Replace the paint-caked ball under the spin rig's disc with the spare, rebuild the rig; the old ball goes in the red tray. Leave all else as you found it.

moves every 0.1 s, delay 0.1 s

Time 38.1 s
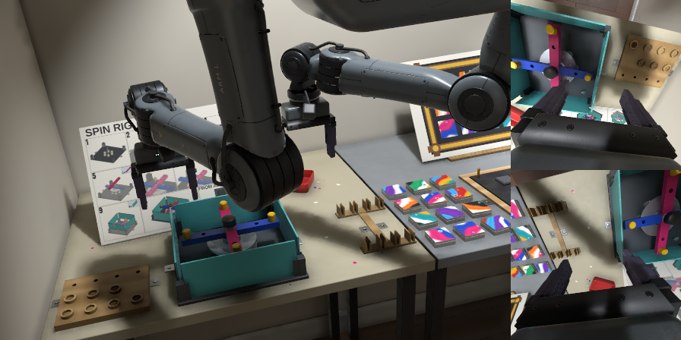C525 R516614503500600500402500480094e586568445 L441618477500600500402500480094e493571403

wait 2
R501499503502498500500
R502497507504496500500
R503495511507494499500
R503493514510491499500
R504492516512488499500
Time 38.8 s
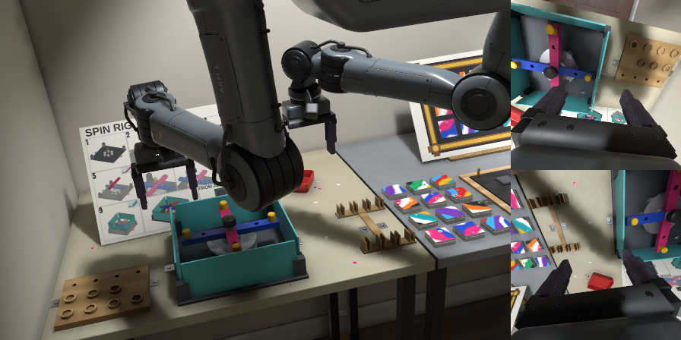C525 R517613505500600506403502475094e588568447 L441618477500600500402500480094e493571403

R506491517513485498500
R506489517515482497500
R507489516515480496500
R509491512515478495500
R511493508515476494500
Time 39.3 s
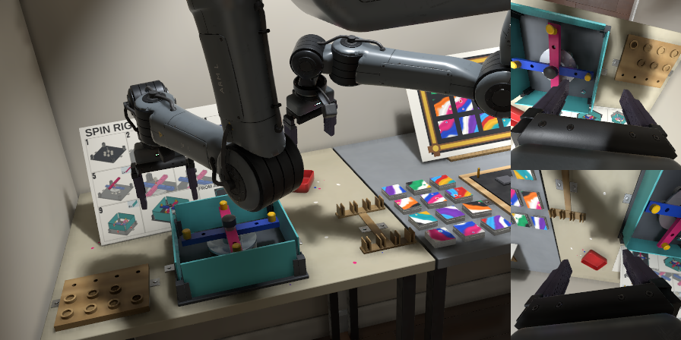C525 R520608515498595532415515449094e601567458 L441618477500600500402500480094e493571403

R514496504514474493500
R518499499512472492500
R524504492510472490500
R530508487507472489500
R537512482504472488500
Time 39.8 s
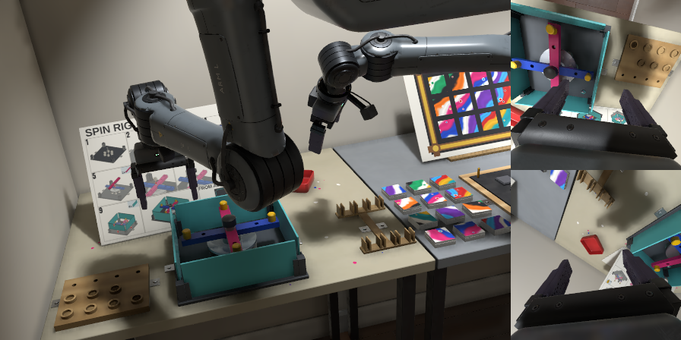C525 R529606515488584552453542422094e624557474 L441618477500600500402500480094e493571403

R544515477501473487500
R551516473499475487500e546466508
R557516468496477487500e544462506
R562515465494479487500e542462500
R563512461491481487500e539464495
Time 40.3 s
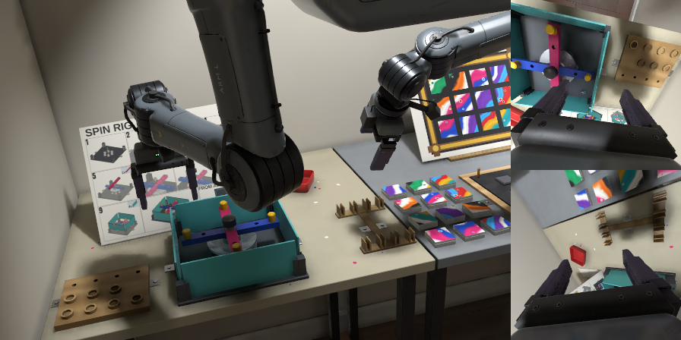C525 R555614503483587547507549413094e649539481 L441618477500600500402500480094e493570403

R563509458489484488500e536465491
R561505457489487490500e533464488
R557501456488490491500e529467486
R551497456488492492500e525470485
R543495457488494494500e521473484
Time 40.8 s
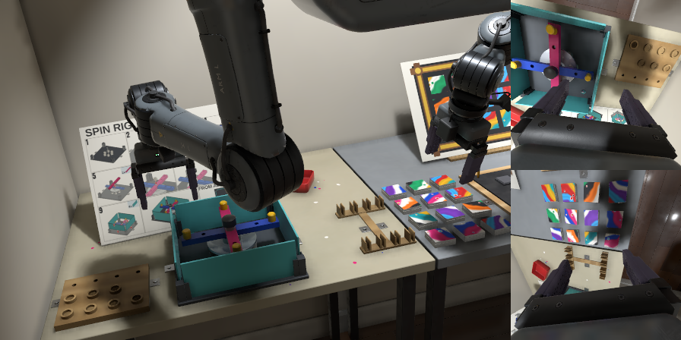C525 R590617481492596526541527413094e669519476 L441619477500600500402500480094e493570403

R536494459488495496500e518477483
R529493463490496497500e515480484
R523493468491498498500e511483486
R517493473492499498500
R512494480494499499500
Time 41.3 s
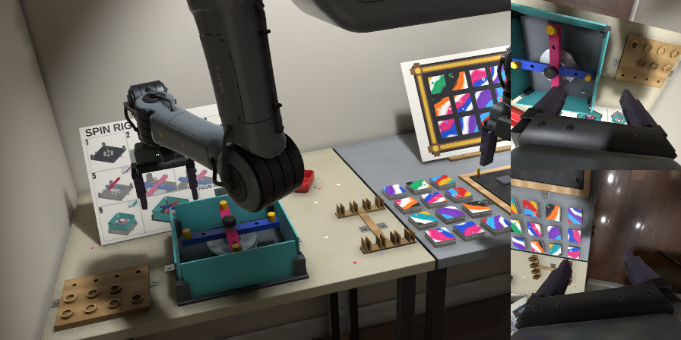C525 R610613461498600506550506414094e679506467 L441618477500600500402500480094e493571403

R508496486
R504498492498500499500
hold
hold
hold
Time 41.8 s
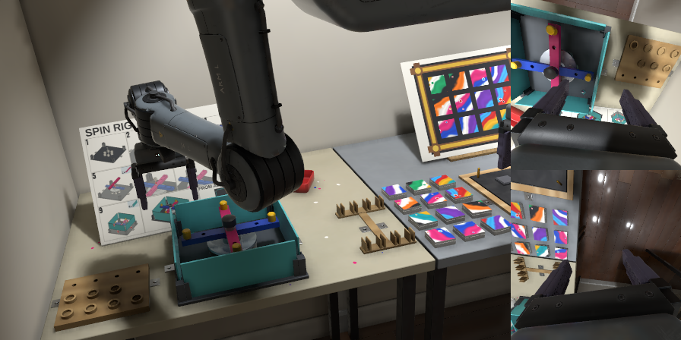C525 R613611454500600500551500414094e681503464 L441618477500600500402500480094e493570403

R501500500
L501499501
L504498505500498500500
L509495510501495501500
L515492515502493501500
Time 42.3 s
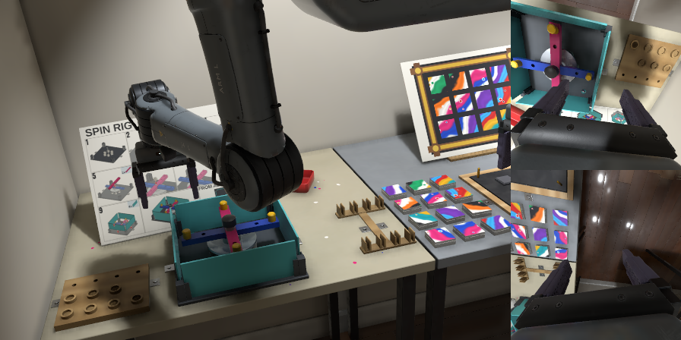C525 R614611454500600500551500414094e681503464 L442618478500600500402500479094e492571404

L521491519502490501500
L528489522502488500500
L535487522502486500500
L542487521502484500500
L547488517502483500500
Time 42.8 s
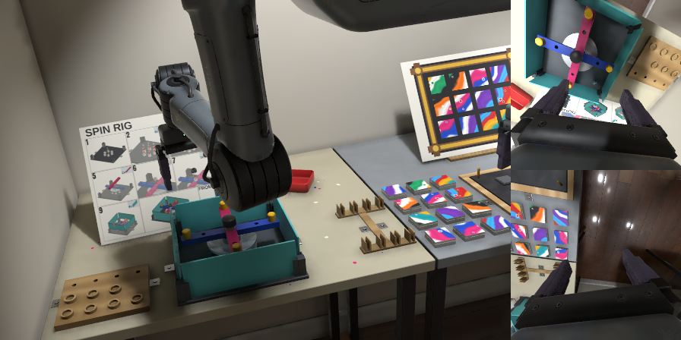C525 R614611454500600500551500414094e681503464 L455612489498600503408499460094e489571404

L551490511502482499500
L554492505502482498500e488500499
L555494498501482498500e488500499
L553496491500482498500e490500499
L550498485499483497500e491499498
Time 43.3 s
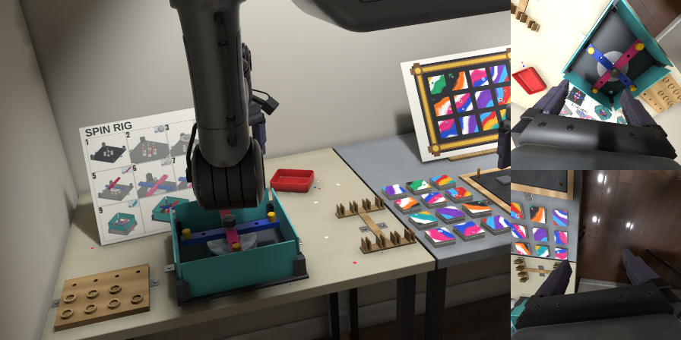C525 R614612454500600500551500414094e681503464 L483607494497600505427501431094e481571403

L546500481498484497500
L539501480498486498500
L532502480498489499500
L525502481498491499500
L517501486498493499500e496500499
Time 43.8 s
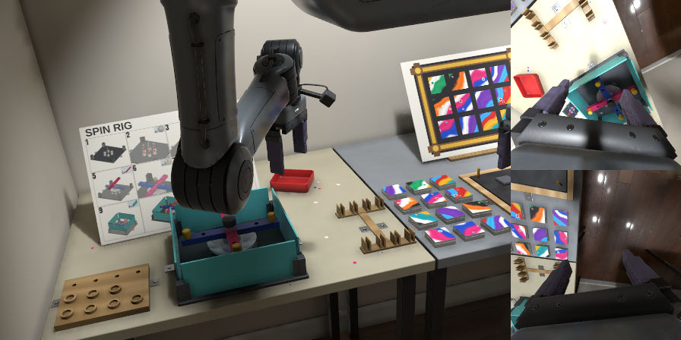C525 R614611454500600500551500414094e681503464 L507607486499600502450501414094e476570402

L510501492499496499500e497500500
L504500497
hold
hold
hold
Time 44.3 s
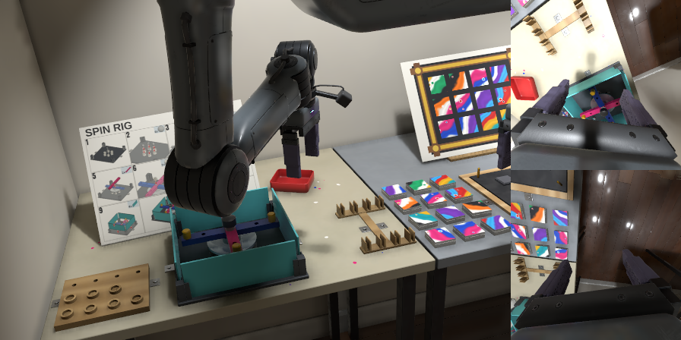C525 R614611454500600500551500414094e681503464 L512608481500600500456500410094e475570401

R500501500 L500502500
R500507500e500505501 L500507500e501507500
R500515500e500514501 L500515500e501516501
R500522500e500520500 L500521500e500521500
R499525500e499522500 L500525500e500521500
R500524500e499522501 L500525500e501520499
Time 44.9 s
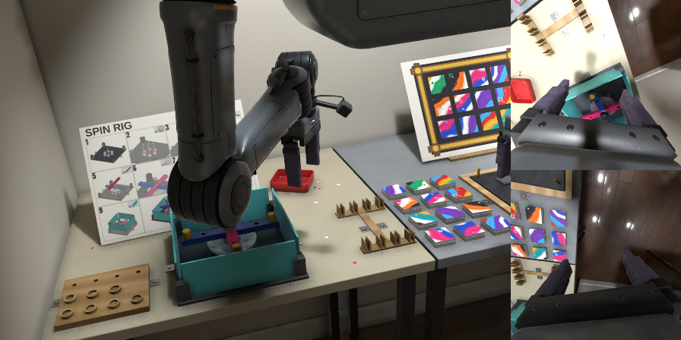C525 R614618454500600500551500414094e681509465 L512614481500600500456500410094e475576401

R500521500e500520500 L499522500e501520500
R500520500e500519500 L500520500e500520501
R500516500e501517499 L500516500e500520502
R500509500e502512498 L500508500e500516502
Le500507502
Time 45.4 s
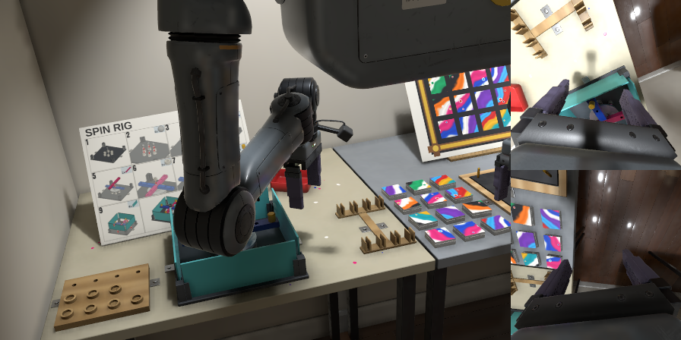C525 R614629454500600500551500414094e681520465 L512626481500600500456500410094e475587401

hold
hold
hold
hold
B503501505
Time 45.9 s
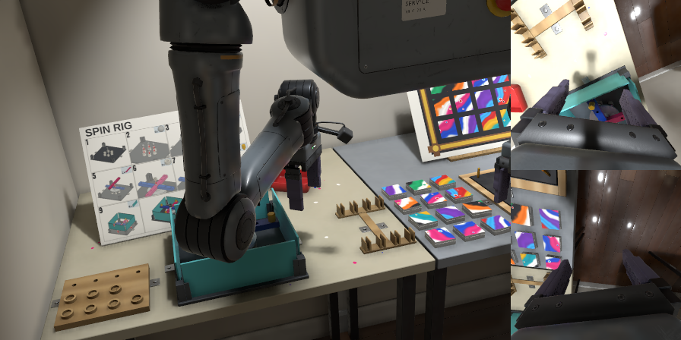C525 R614630454500600500551500414094e681522465 L512626481500600500456500410094e475589401

B509505518
B517510533
B524514547
B529517558
R499500501 B532519566
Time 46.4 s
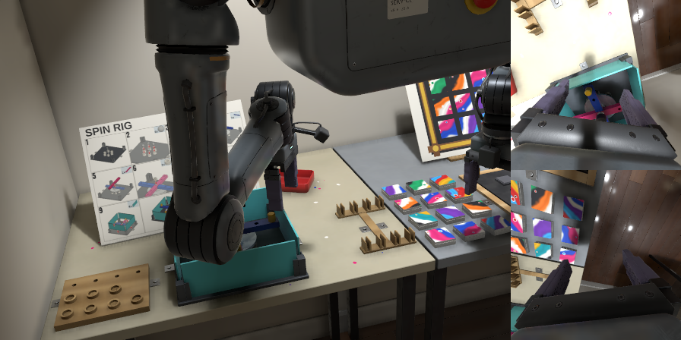C525 R602630469500600500561500420094e670521483 L498626484500600500466500406094e471589400

B534521569
B534521569
B531519564
B527516555
B521512544
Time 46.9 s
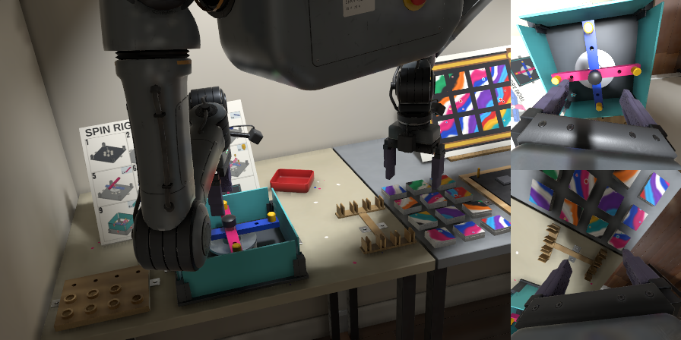C525 R569630496500600500579500438094e632522526 L465626484500600501491500400094e461589396

B515508530
B507504514
hold
hold
hold
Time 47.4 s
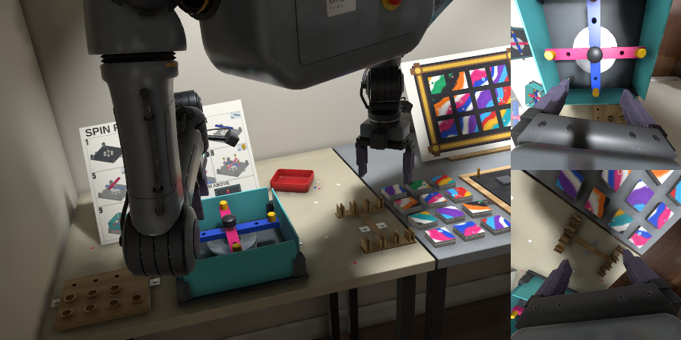C525 R559630502500600500583500444094e615522540 L456626482500600500499500400094e457589394

hold
hold
hold
L494507499500500500480
L487514499500500500460
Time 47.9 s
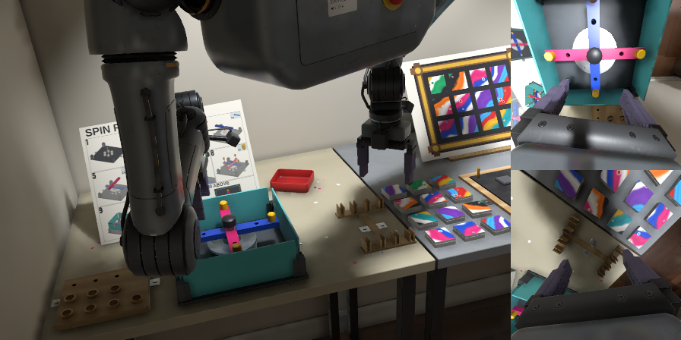C525 R559630502500600500583500444094e615522540 L455627482500600500499500400094e457589394

L483519498500500500460
L482521498500500500460
L484522498
L487521499500500500460
L493517499500500500466
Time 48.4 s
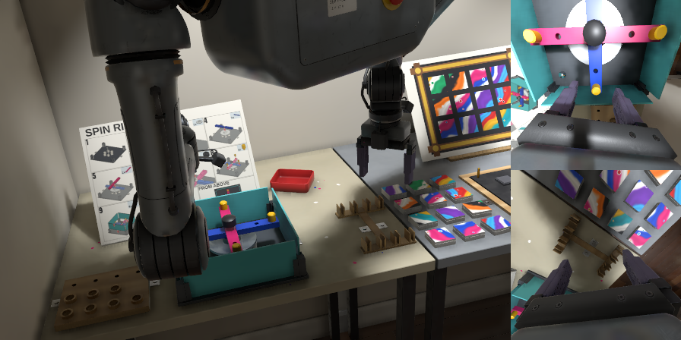C525 R559630502500600500583500444094e615522540 L447638481500600500499500400057e461589392

L498513500
L500508500
L500503500
L500501500
L500500500500500500470
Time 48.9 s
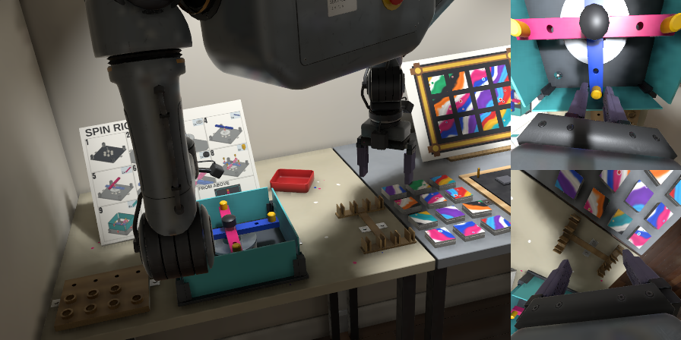C525 R559630502500600500583500444094e615522540 L445643481500600500499500400030e462589392

L500500500
hold
hold
L500499500
L500493500
L500487500
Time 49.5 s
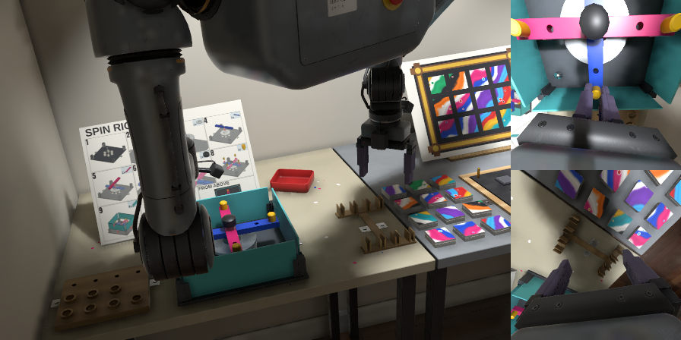C525 R559630502500600500583500444094e615522540 L445642481500600500499500400017e462589392

L499481500
L496478499
L486483497500499500500
L473492495500498500500
L461498493500498500500
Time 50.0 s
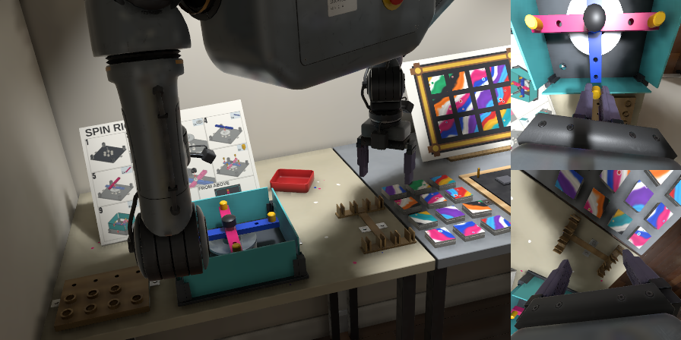C525 R559630502500600500583500444094e615522540 L441633480500600500500500400017e460589392

L453500492500498500500
L448500491500497501500
L446500491499497501500
L445499490499498501500
L446499491500498500500
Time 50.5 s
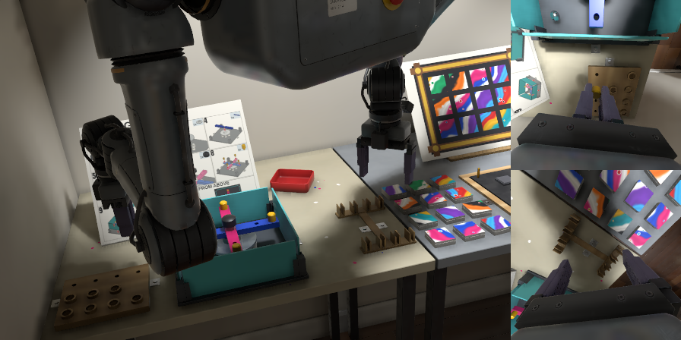C525 R559630502500600500583500444094e615522540 L414633474500600500504500400017e461589397

L447500491500497500500
L448502491500497501500
L454508492
L464516493500499501500
L479527496
